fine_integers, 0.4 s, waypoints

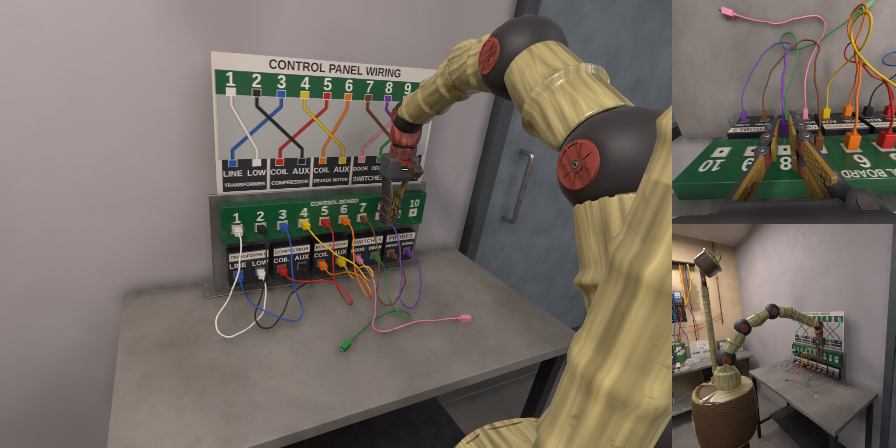R 780 -72 216, 8 0 -100, -13 99 -1, 13. Base. Camera -116 371 612, 87 -28 -40, -27 -96 8
77988,-7203,21624,-2017,30593,-31,1295,0,0,0

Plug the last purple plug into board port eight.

78436,-6985,21658,-2054,30571,-17,0,59,-66,0
